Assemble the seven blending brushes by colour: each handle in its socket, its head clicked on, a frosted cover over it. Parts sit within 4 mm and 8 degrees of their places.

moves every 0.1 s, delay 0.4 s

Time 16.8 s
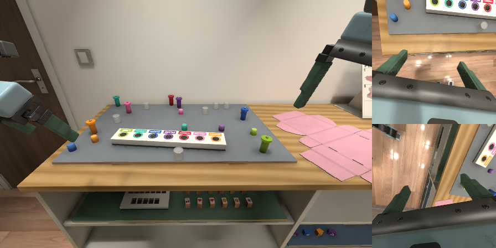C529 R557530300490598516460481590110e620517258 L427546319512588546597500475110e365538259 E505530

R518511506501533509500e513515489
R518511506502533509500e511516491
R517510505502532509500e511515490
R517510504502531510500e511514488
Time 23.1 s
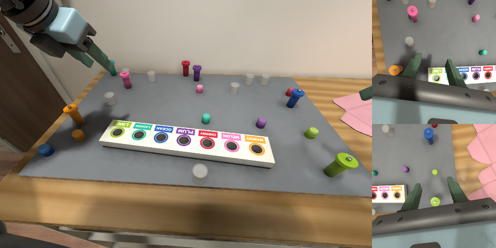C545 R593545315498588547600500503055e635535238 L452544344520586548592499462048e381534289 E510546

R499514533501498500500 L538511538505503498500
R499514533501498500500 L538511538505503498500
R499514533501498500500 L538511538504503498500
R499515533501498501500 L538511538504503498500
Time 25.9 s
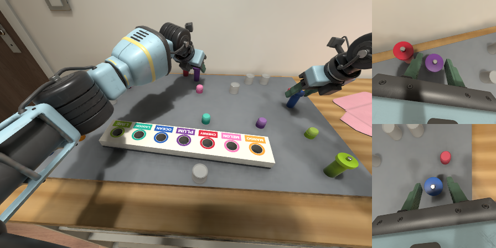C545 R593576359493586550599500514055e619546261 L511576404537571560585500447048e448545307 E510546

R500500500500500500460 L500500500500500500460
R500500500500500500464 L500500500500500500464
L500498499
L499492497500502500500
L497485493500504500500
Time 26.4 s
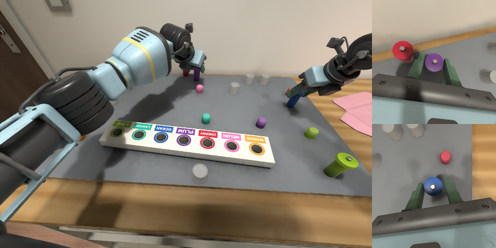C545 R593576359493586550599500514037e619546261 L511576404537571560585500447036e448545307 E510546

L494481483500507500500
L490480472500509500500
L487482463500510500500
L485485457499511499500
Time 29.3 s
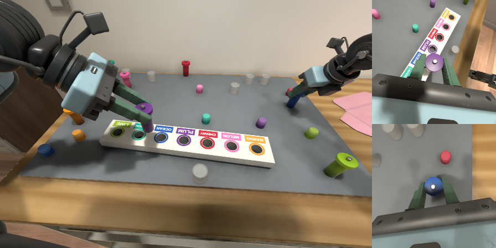C545 R593576359493586550599500514035e619546261 L480553309570571512517500402035e374546282 E510546

L531501505
L532502506
L527504505
L517508503
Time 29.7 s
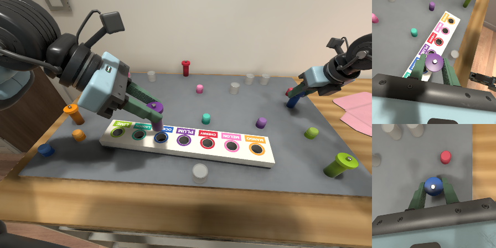C545 R593576359493586550599500514035e619546261 L486553311570571512517500402035e378546287 E510546

L508513501
L502519500
L500522500
L500524500e493509495
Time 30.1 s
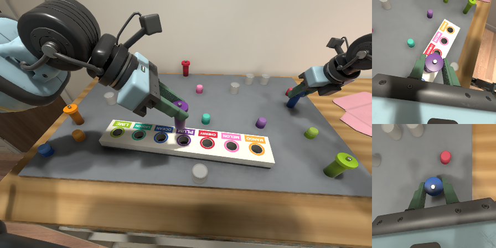C545 R593576359493586550599500514035e619546261 L499556313570571512517500402035e391547296 E510546

L500520500
L499513500
L500510500
L500511500
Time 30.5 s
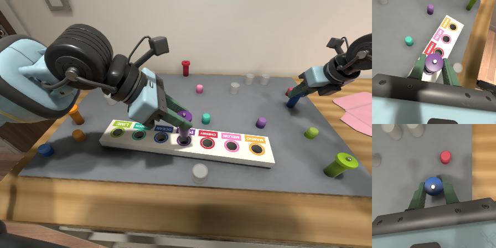C545 R593576359493586550599500514035e619546261 L500563313570571512517500402035e390551295 E510546

L500511500
L500511500
L500510500
L500507500
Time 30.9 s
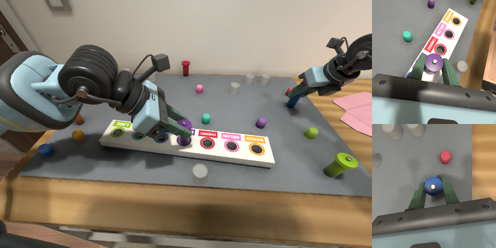C545 R593576359493586550599500514035e619546261 L500570313570571512517500402035e389553294 E510546

hold
hold
L500502500500500500514
hold
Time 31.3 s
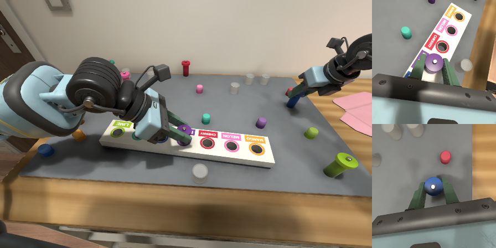C545 R593576359493586550599500514035e619546261 L500574313570570512517500402035e389556293 E510546

hold
hold
R499498500 L500499500
R497492498500499500500 L498494500500499501500
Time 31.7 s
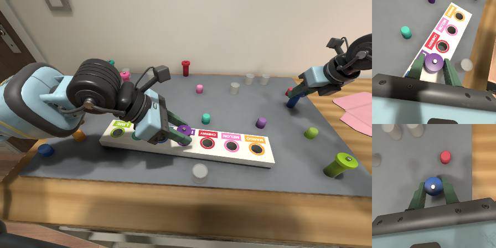C545 R593576359493586550599500514035e619546261 L500574313570570512517500402049e388556293 E510546

R491483495500497500500 L494487501500498501500
R478476489500495500500 L485481503499496502500
R464473483500494500500 L476479505499494503506
R456476478499494500500 L469483507499494503500
R454479477499494500500 L466488510498494502500
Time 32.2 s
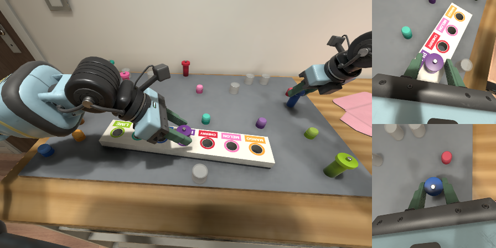C545 R592574359493587550599500515035e619546261 L499573313569571513518500402049e388556293 E510546

R454482477500493500500 L464492511498493502500
R454483477500493500500 L464494511499493503500
R453484477499493500500 L464496511499494503500e479490480
R452485477499493500500 L463496511498494503500
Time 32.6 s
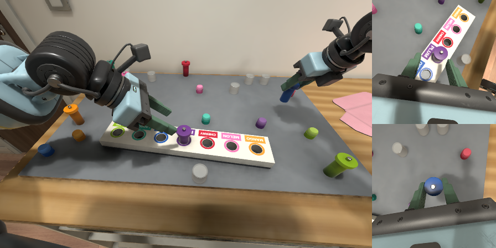C545 R576564351489587549597500523035e619542262 L488565316565574517526499404055e383551290 E510546

R452485477500494500500e487488511 L463497511498494503500
R452486476500494501500 L463499511499494503500
R453487476500493501500 L463499511499493503500
R453488476500493500500 L463499511499493503500
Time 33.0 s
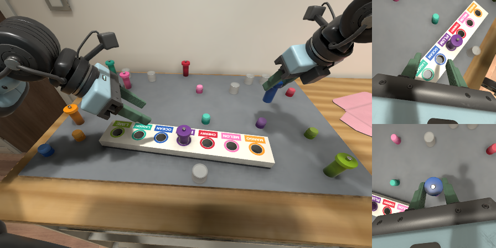C545 R553556340483587547594500534035e614538266 L470562321560577522537498407055e371546279 E510546

R452489476500493500500 L463500511498493503500
R451491476499493500500 L464500511498494503500
R451493476499494500500 L464501511499494503500
R451495476500494500500 L463501511499493503500
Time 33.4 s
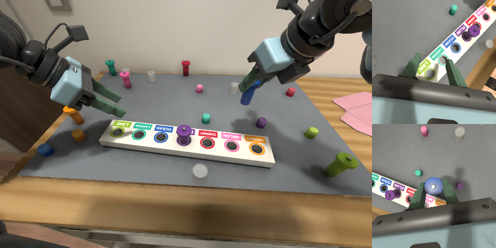C545 R535550331479586546591500542035e609534270 L456561325555579526545498411055e366545273 E510546

R451499476500493500500 L463502511499493503500
R452505476500493500500 L463502511499494503500
R456516478500493501500 L463504511498494503500
R462525481500494501500 L464505511498493503500
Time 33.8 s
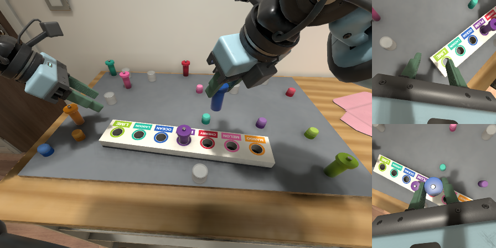C545 R514547320475587543586500550035e597530277 L440562330549582529553498415055e361543265 E510546

R474534487500494501500 L469509510499494503500
R485535493500495500500 L475511508500495503500
R494528497500497500500e501513501 L485511504500496502500
R499517499500498500500 L494509502
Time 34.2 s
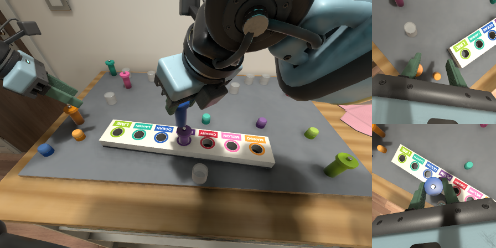C545 R494551310471587540581500559035e584528282 L424563334543585531561499421055e358542259 E510546

R501508499
L500502500
hold
hold
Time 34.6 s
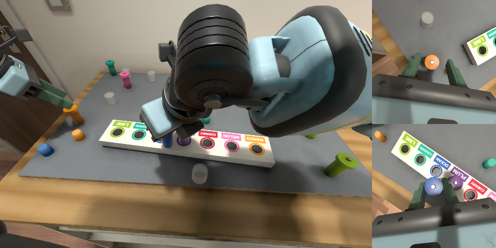C545 R488565307468587538577500564035e580536284 L415567337538586534567500425055e357542255 E510546

R495500508 L500506500499500500500
R490500516 L500512500
R488502520 L500517500
R488502519 L500517500
R491503514 L500512500
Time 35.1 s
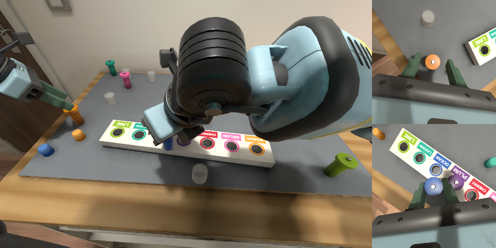C545 R488566307468587538576500564035e580537284 L415568337537586534567500425055e357542255 E510546

R494503509 L500508500500500501460
R498504504 L500504500500500501460
R499506501 L500501500500500500460
R500509500 L500500500500500500463
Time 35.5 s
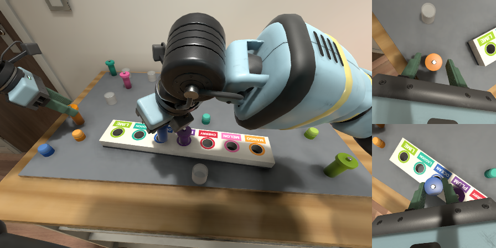C545 R483567316468587538576500564035e574537286 L415575337538587533567500425055e356543254 E510546

R500510500
R500511500 L500500500
R500511500
R500508500
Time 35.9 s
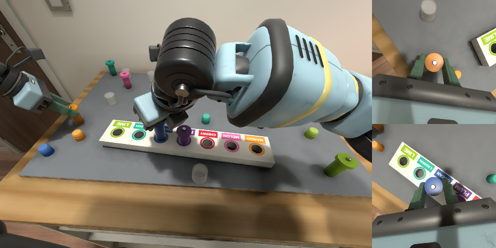C545 R482569317468587538576500564035e574539286 L415577337537587533567500425035e356543254 E510546

R500505500
hold
R500501500
hold
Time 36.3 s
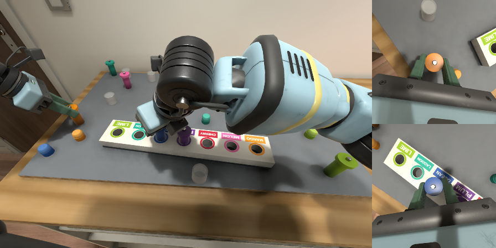C545 R482573317468587538576500564035e574541286 L415577337537587533567500425035e356543254 E510546

hold
R500500500500500500514
hold
hold
hold
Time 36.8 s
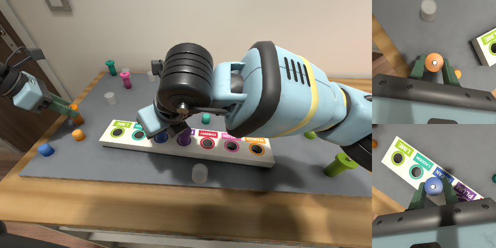C545 R482575317468587538576500564035e574542286 L415577337537587533567500425035e356543254 E510546

R500496500 L501496500
R502490499 L503488499
R508481497501500501500 L512479496500502499500
R517474495 L525473493500504499500
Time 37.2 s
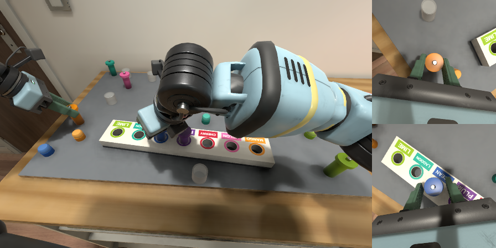C545 R482575317468587538576500564049e574542286 L415577337537587533567500425035e356543254 E510546

R526473494501500501506 L537473490500504500500e508499520
R534479493501500501500 L544477487500504501500e511497524
R539485492501500501500 L547482486500505500500
R541490491501500501500 L549486486500505500500
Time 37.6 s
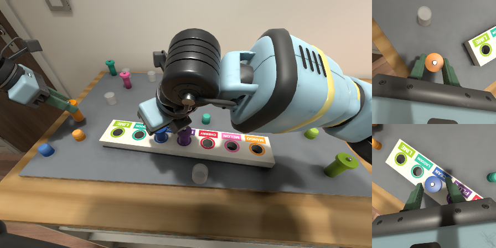C545 R485569316467586539577500564049e576540285 L418571336538587532565500424035e357543255 E510546

R542494492501500501500 L549488487500504500500
R542496492 L549489486500504499500
R542498492501500500500e539502476 L550490486500505499500e526496533
R542499492501500501500 L550491486500505500500e529494533
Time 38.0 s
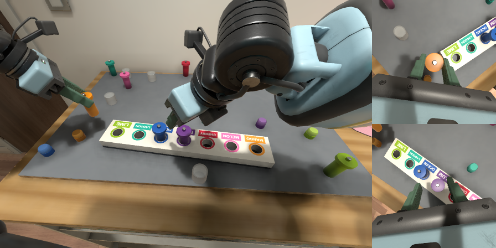C545 R502560312466585540577500564055e593537280 L440561330540587530559500419035e363543268 E510546

R543500492501500501500 L550491486500505500500e531494532
R543501492501500501500 L550492486500504499500
R542501492 L549493486500504499500
R542501492501500500500 L549494485500505500500
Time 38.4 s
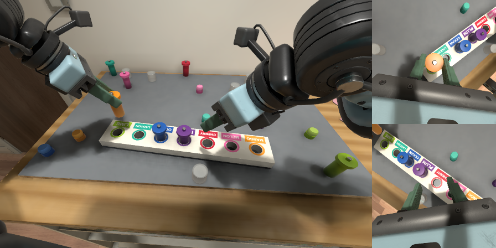C545 R518559309465584542577500564055e606538273 L459557325542587527554500416035e371542279 E510546

R542501492502500501500 L550494486500505500500
R542502492 L551495485500504500500
R542503492501500501500 L550496485500504500500e545489519
R542503492e522500454 L549497486500504499500e544489516
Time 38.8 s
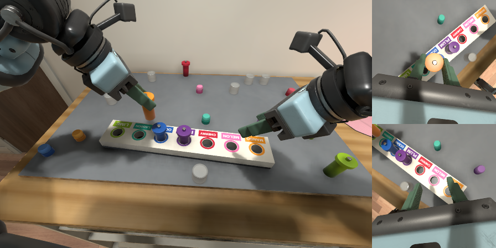C545 R536559306464583543577501564055e621541259 L480554319544587524549500413035e386540293 E510546

R542503492501500501500 L550499486500505499500e545493513
R542503492 L550501485500505499500e546495510
R542506492501500501500 L549506486500504500500e546496507
R542506493 L548511487501504500500
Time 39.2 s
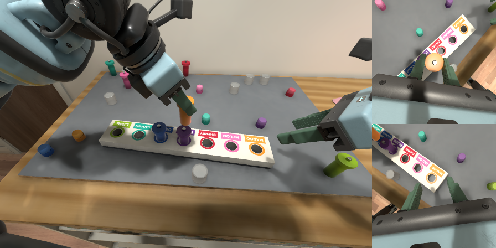C545 R557560301462581544576500564055e636543236 L505551312545587521542500409035e410534304 E510546

R539509493501500501500 L541520488500504500500
R534511494 L529527491500504499500
R524512495501500500500 L517527495500503499500
R513511497 L507521498500502499500
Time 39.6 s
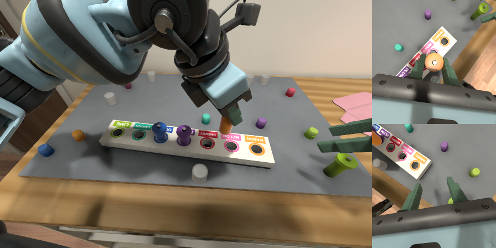C545 R575562298461580546576500564055e641543216 L527554306546587518536500407035e430533308 E510546

R505508499 L501512500
R501504500 L499505500500501500500
hold
hold
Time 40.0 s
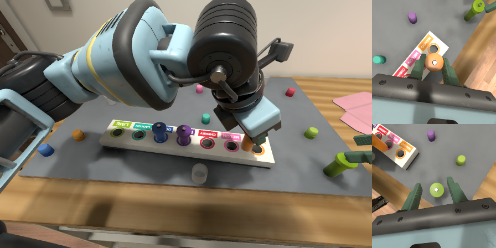C545 R586566296460579547576500565055e642542206 L535564303548586516532500405035e437538308 E510546

R499507499 L507500503
R499513498 L514501506
R499517498 L519502506
R500517499 L518502506
